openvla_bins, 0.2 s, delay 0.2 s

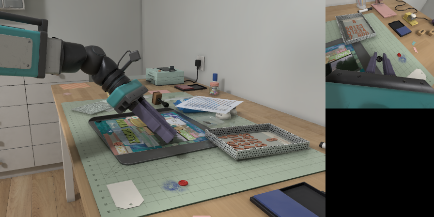R 16 65 744, 72 69 -1, -26 26 -93, 21. Camera 336, 0 -96 -27

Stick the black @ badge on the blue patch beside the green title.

104 135 148 128 125 128 32
